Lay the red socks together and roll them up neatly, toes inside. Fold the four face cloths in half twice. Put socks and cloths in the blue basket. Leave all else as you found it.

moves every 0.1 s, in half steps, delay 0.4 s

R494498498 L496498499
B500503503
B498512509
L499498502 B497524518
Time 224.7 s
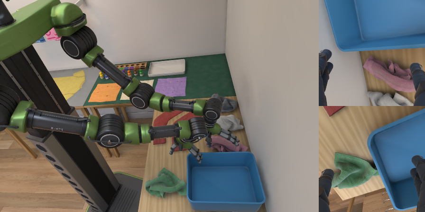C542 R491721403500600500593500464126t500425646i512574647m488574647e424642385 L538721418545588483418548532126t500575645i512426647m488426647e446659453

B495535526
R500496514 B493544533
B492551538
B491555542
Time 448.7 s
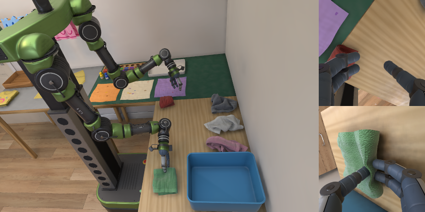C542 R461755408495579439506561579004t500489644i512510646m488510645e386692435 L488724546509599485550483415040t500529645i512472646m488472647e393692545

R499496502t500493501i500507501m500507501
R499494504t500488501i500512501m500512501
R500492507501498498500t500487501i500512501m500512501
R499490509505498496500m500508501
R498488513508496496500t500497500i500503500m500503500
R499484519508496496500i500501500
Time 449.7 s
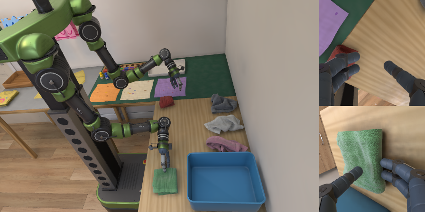C542 R461754410497580441506560580030t500476646i512523647m488523647e385692435 L488724546509599485550483415040t500529645i512472646m488472647e393692545

R518500530518508481500
R520500531519510479500
R520500534520512478500
R523500538522514476500
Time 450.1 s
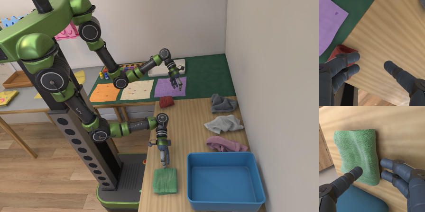C542 R461751415501583444507556583030t500476645i512523647m488523646e383693435 L488724546509599485550483415040t500529645i512472646m488472647e393692545

R525498542524516476500
R526498543524518476500
R525496544525520474500
R526494547527520475500
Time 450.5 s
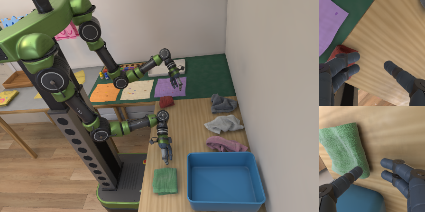C542 R465752421508588453518545588030t500476645i512523647m488523646e383692435 L488724546509599485550483415040t500529645i512472646m488472647e393692545

R527492548527522475500
R527490548527524475500
R526490550527524475500
R525490552528526478500
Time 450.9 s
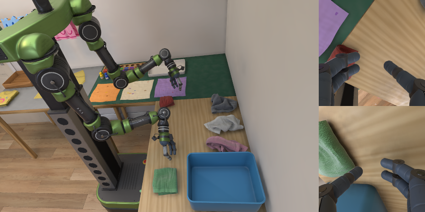C542 R470752429518592465533528590030t500476645i512523647m488523646e385692436 L488724546509599485550483415040t500529645i512472646m488472647e393692545

R525488552529528479500
R523488550528528481500
R522488552528528481500
R521488551527530482500
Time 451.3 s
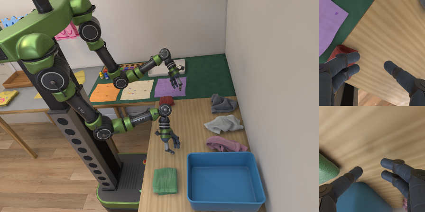C542 R475750438528593477548507587030t500476645i512523647m488523646e387692437 L488724546509599485550483415040t500529645i512472646m488472647e393692545

R519488550529530483500
R517488549527530485500
R516488547528530488500
R514488546526530491500
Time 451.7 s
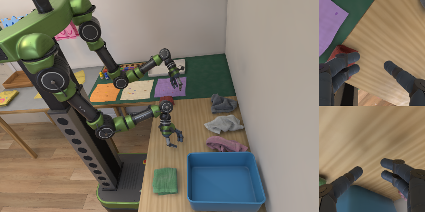C542 R480749447536592487562487577030t500476645i512523647m488523646e390691438 L488724546509599485550483415040t500529645i512472646m488472647e393692545

R511490544525530493500
R509490543523530494500
R507490542523528494500
R506490541522528496500
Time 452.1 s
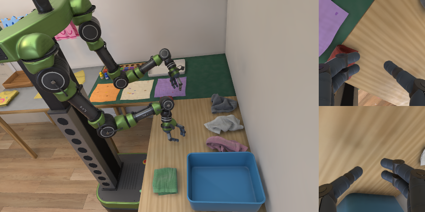C542 R484747456543590494573469561030t500476645i512523647m488523646e392691439 L488724546509599485550483415040t500529645i512472646m488472647e393692545

R504492539521526498500
R504492537520526499500
R502492533520524499500
R500490532519522501500
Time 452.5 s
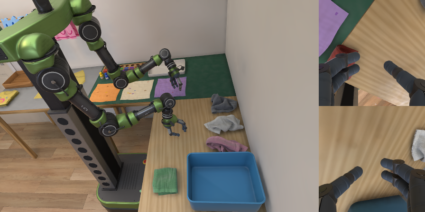C542 R486745465547588499582457539030t500476645i512523647m488523646e394690441 L488724546509599485550483415040t500529645i512472646m488472647e393692545

R499492529516520501500
R499492526513516502500
R497494515509512501500
R497496508
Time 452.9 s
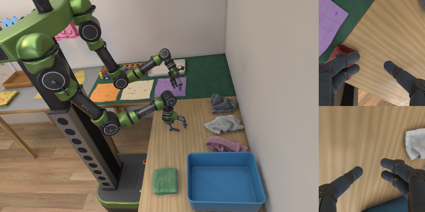C542 R487744471547588502586454523030t500476645i512523647m488523646e396689441 L488724546509599485550483415040t500529645i512472646m488472647e393692545

hold
hold
hold
B501500500
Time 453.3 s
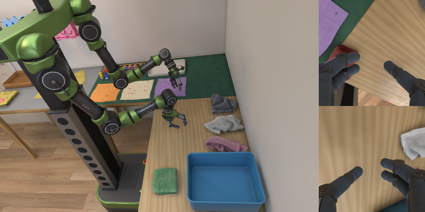C542 R487743476547588504588453509030t500476645i512523647m488523646e397689442 L488724546509599485550483415040t500529645i512472646m488472647e393692545

B507502500
B518505500
B531508500
B540511500
B546513500
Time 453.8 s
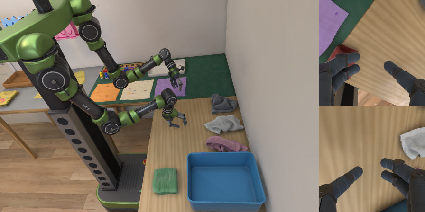C542 R487742476547588504588453508030t500476645i512523647m488523646e397689442 L488724546509599485550483415040t500529645i512472646m488472647e393692545

B548513500
B546512500
B539511500
B529508500
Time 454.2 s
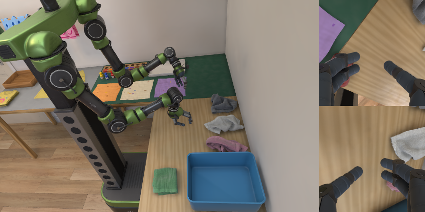C542 R498742478547588504588453508030t500476645i512523647m488523646e409689444 L499723548510598486550483415040t500529645i512472646m488472647e405692548

B516505500
hold
hold
hold
